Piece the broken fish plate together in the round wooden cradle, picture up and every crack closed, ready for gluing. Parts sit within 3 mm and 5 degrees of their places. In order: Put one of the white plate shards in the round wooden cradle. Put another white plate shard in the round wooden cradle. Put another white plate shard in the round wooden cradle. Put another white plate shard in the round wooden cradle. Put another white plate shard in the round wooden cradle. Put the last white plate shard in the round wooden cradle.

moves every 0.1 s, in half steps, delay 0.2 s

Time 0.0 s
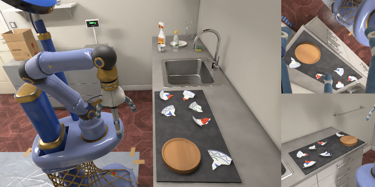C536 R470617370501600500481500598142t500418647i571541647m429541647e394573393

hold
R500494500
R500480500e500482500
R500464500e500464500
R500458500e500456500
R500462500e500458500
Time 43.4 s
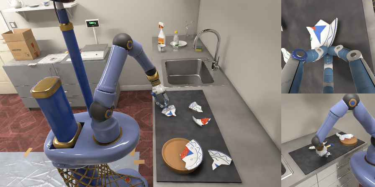C536 R527683468534584458449554567000t500491646i506504645m494504645e474571449

R500472500
R500484498
hold
hold
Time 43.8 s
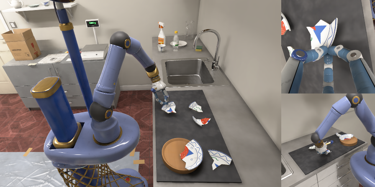C536 R527677468534584458449554567000t500491645i506504645m494504645e472569447

hold
R498490494500504500500
R495480486500512500500
R488472465500524500500
R480470444500538500500
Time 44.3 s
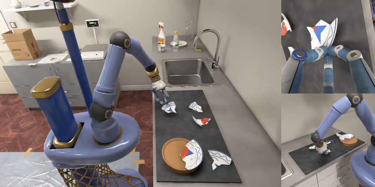C536 R526675466532584457452554569000t500491645i506504645m494504645e471568445

R469480424500558502500
R461492407500572502500
R455496401500580502500e500488476
R451498402500584502500
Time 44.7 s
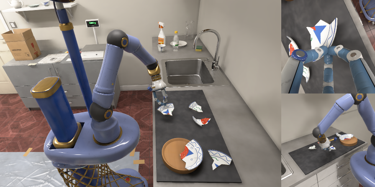C536 R520671450513585448483553583000t500491645i506504645m494504645e470564439

R450498408498584502500
R454498414498586502500
R456500421498586502500
R459500427498586502500
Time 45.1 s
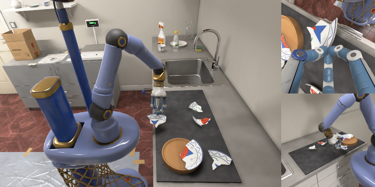C536 R510671432483585449528553580000t500491645i506504645m494504645e471562432

R465498433500584504500
R470498438500584502500
R476498442498584502500
R480498444498584502500
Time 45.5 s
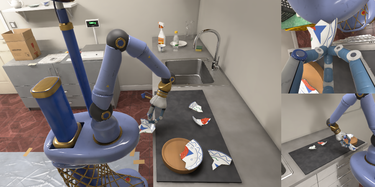C536 R501671417455584470569554547000t500491645i506504645m494504645e474561424

R488500447500584502500
R496500448500582502500
R504498446498582502500
R510498445498582502500e524510470
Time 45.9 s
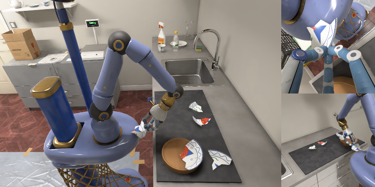C536 R497671405445583507582556490000t500491645i506504645m494504645e477561416

R516500443500582500500
R520500441500582500500
R527500434498582500500
R531500430498582502500
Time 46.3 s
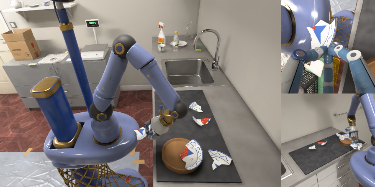C536 R501671396456582536564557448000t500491645i506504645m494504645e483564408

R535500424498584500500
R538500418500584498500
R538498411500582498500e523522456
R541500409498580500500
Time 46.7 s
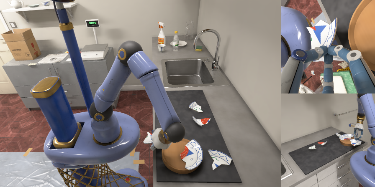C536 R509671380485582555520557420000t500491645i506504645m494504645e488568398

R536502414498570500500
R527504426498558498500
R520514447498542498500
R512526469498526500500
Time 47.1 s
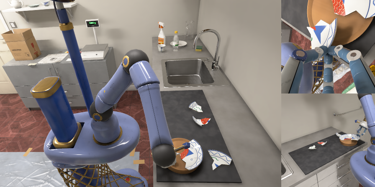C536 R518671361516582555474557422000t500491645i506504645m494504645e492572389

R505528484498512500500
R502522496
R500512502
R500504502
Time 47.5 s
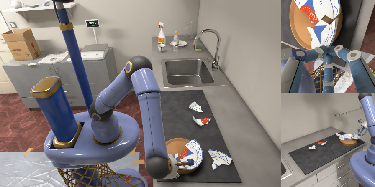C536 R521676354525582551461557428000t500491645i506504645m494504645e494575386

hold
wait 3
R500500502
hold
hold
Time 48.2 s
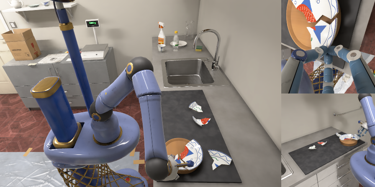C536 R521677355525583550461556427000t500491645i506504645m494504645e495575386

hold
R506504502504500498500
R512510507508500499500
R512514505
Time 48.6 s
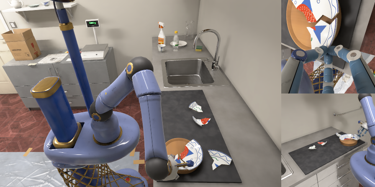C536 R521677355526582551461558428000t500491645i506504645m494504645e495576385

R508514501
R504508500500500498500
R504506498
hold
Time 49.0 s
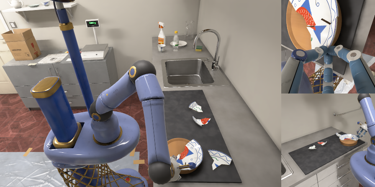C536 R523680356526580554462560429000t500491645i506504645m494504645e497578384

R502500498
R502498498
R502500496500498500500
hold
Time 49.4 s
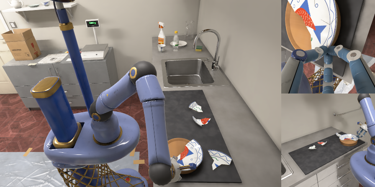C536 R524680355526580553462560429000t500491645i506504645m494504645e497579384

R500498500500498500500
R500498500
hold
R500500500t500504498i494497497m505496497
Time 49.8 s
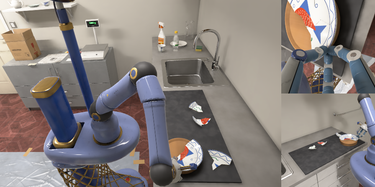C536 R524680355526580554463559429000t500491645i506504645m494504645e498579383

Rt500501499i498499499m502499499
Rt500499500i501500500m499500500
Rt500499500i501501500m499501500
Rt500498500i502501500m498501500
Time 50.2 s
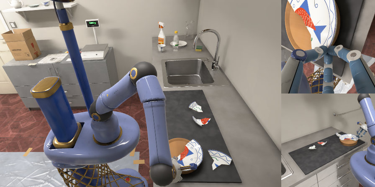C536 R524680355526580554463559429003t500489646i508504646m492505646e498579383

Rt500498500i502502500m498502500
Rt500494500i506504500m495503500
Ri506504501m494503501
Rt500496501i506503501
Rt500498501m496502501
R500498500t500497500i504502500m496502500
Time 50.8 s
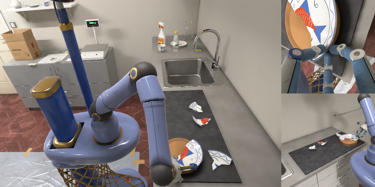C536 R524681355526580554463559429014t500484646i512508646m488507646e498579383

R498490498t500496500i504502500m495503500
R496480494t500496500m496502500
R498468496500502500500
R502464504500504500500
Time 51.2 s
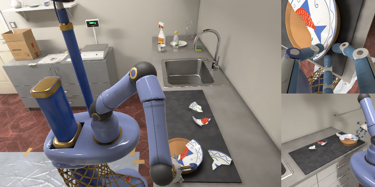C536 R524678355526580554463559429024t500480646i517510646m483510646e497578383

R512470525500510500500
R525482546500514500500e485474545
R537496571498520500500e484470561
R548506592498526502500
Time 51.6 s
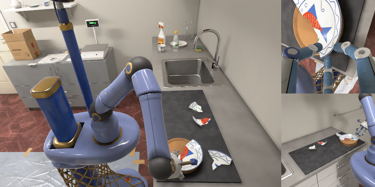C536 R527672360529580552458559431026t500479647i518510646m482511646e493573390

R551510604498528502500
R553510606496528500500
R552510608496528500500
R554510608498528500500
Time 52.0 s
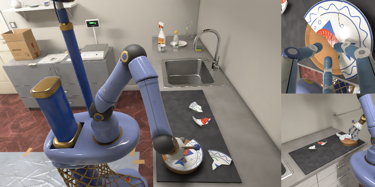C536 R536674378536582545446558439026t500479647i518510646m482511646e486566404

R554512608498530500500
R554512608496530500500
R554510608496528500500
R553510604498528500500
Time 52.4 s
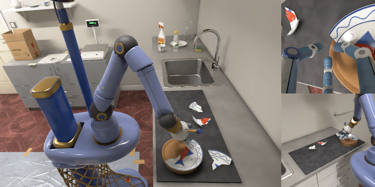C536 R548677402544583534433556451026t500479647i518510646m482511646e480563415

R546508589498524498500e498508550
R539506573498520498500
R526504552498514500500
R518502531500508500500
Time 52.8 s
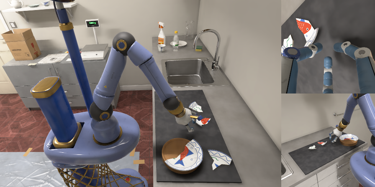C536 R559679424549584523424554465026t500479647i518510646m482511646e479564426

hold
R504498502500500498500
R500498500
hold
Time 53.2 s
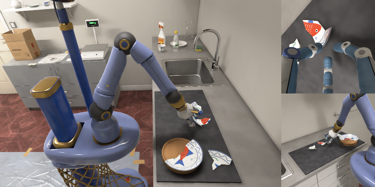C536 R561680428550584521422554468026t500479647i518510646m482511646e480565428

R500500500
R504504502
R506510504
R509518509502500500500
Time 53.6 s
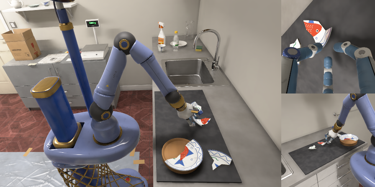C536 R561680429551584521423555468026t500479647i518510646m482511646e480565428

R511522511504500500500t500502500i499499500m502499500
R513524509t500503499i496498499m504498499
R513522509t500502500i498499500m502499500
R515516509t500504500i496498500m504498500
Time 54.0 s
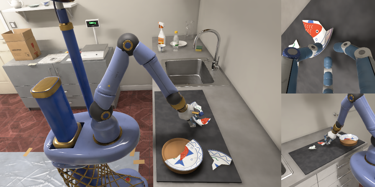C536 R563684431550584522422555469025t500480646i518510646m482510646e485568431

R514508507
R508502503t500504500i496498500m504498500
R502500500t500504500i496498500m504498500
Rt500504500i496498500m504498500
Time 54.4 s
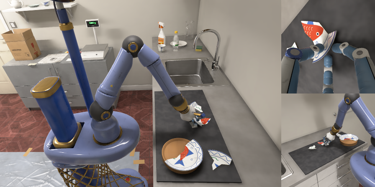C536 R566687432550584522422555469016t500484646i514508646m486508646e488570432

Rt500504500i496497500m504497500
Rt500504500i496497500m504497500
Rt500505500i496497500m504497500
Rt500501499i498499499m501499499
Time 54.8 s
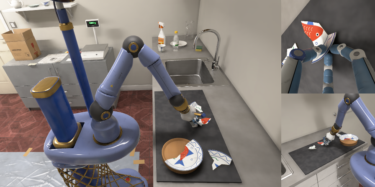C536 R566687432550583522422555469008t500488647i510506647m490506647e488571432

Rt500504497i495496496m505497496
Rt500507496i491494494m509494494
Rt500509495i491494494m509494494
R500496500t500508496i493494495m506495496
R500494500t500508496
R500490500m505495497
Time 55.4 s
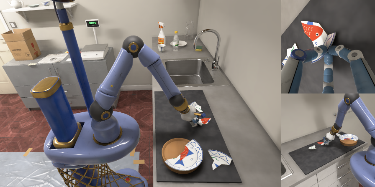C536 R566687432550583522422555469002t500489646i507505646m494504645e487570432

R500482498i494494496
R500472498
R500468500
R500468500
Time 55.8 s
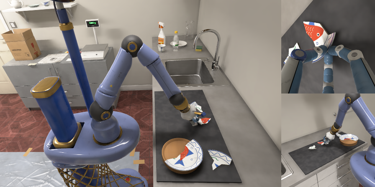C536 R566684432550583522422555469002t500489646i507505645m494504645e485568430

R500472498
R500482498
Rt500509495m504494497
hold
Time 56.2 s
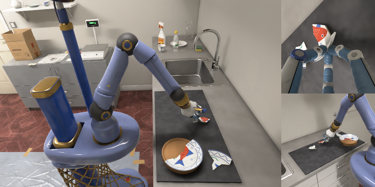C536 R566678432550583522422555469002t500489646i507504645m494504645e481565428

hold
R500488504502496500500i495494496m503495497
R499476508502490500500
R495466514502476498500
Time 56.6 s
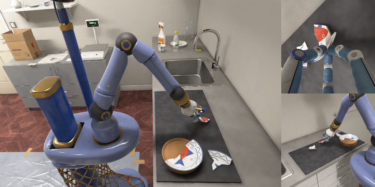C536 R566677432550584523422555469002t500489646i507504645m494504645e481565428

R488464523502460496500
R482472531504440494500
R473484538506424494500i496494497m503495498
R465494540508418495500e533516492
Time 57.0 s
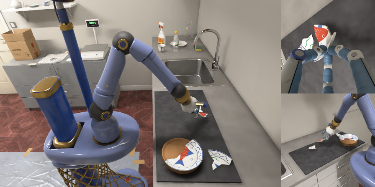C536 R564670436545582535433557453002t500489646i507504645m494504645e479563424

R457500537508414497500
R452502531508412497500
R448502520510412499500
R443502512510412501500t500510495i496494497m502494498
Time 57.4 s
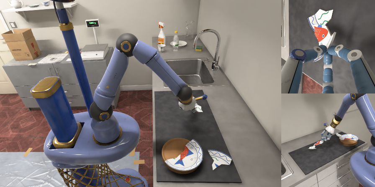C536 R555669445519578559475562426002t500489646i507504645m494504645e486567423

R442502504510412503500
R442502496510412505500
R445502486510412507500e543538511
R448502476508410507500
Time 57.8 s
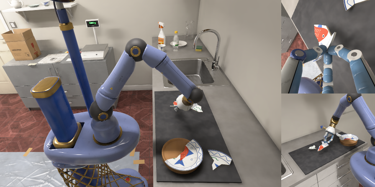C536 R542669447478575563524567430002t500488646i507504645m494503645e495573422

R450502470506410506500
R457500461503412508500i497494497m501495498
R465500453503412510500
R476500448501412510500
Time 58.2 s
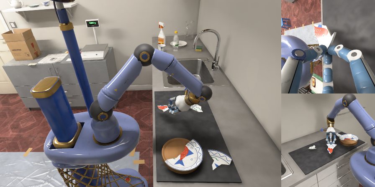C536 R530669440441571538560570461002t500488646i507504645m493503645e501579425

R484500445499412510500
R494500443497412510500
R504502444495410510500
R516500445495410510500e491506539
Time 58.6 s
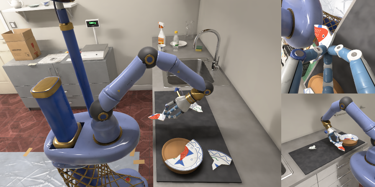C536 R525669427426567494567574504002t500488646i507504645m493503645e503583429

R526500448493412510500
R533500452491412507500
R541502459492414505500
R542506471494426504500
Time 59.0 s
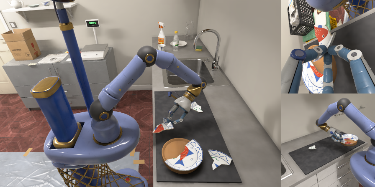C536 R529669413442562447547579540002t500488646i507504645m493503645e500583436

R537514481494440504500
R525530488496458502500
R514540495498476500500
R508538499498488498500
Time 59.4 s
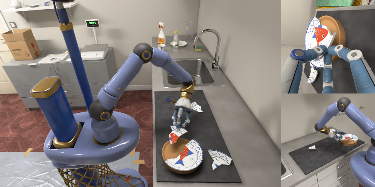C536 R539671407473558423521582554002t500488646i507504645m493503645e497582440

R502530500
R498516500
hold
R500500500
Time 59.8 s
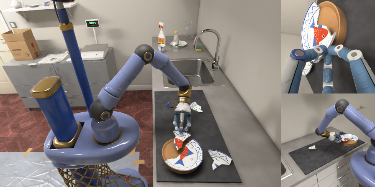C536 R540679406480557420518582554002t500488646i507504645m493503645e499584442

hold
hold
R506504494506498498500
R511510491512498497500
R511514493
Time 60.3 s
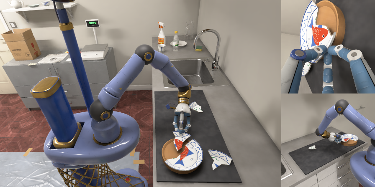C536 R541679406481559421518581556002t500488646i507504645m493503645e499584441

R506514496
R504508498
R502504496
R502504496502498500500
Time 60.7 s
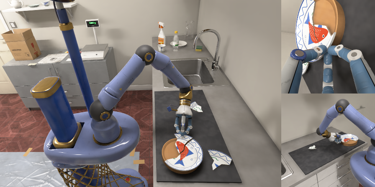C536 R542682405481562424518579559002t500488646i507503645m493503645e500585440

hold
hold
hold
R502500500
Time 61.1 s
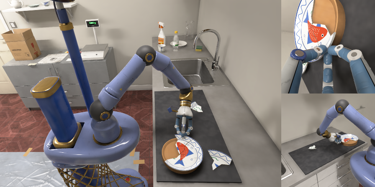C536 R543683404482562424518578560002t500488646i507503645m493503645e501585439

Rt500508496i498496498m501497499
Rt500503499i499499500m500499500
Rt500499500i501500500m499500500
Rt500499500i501500500m499501500
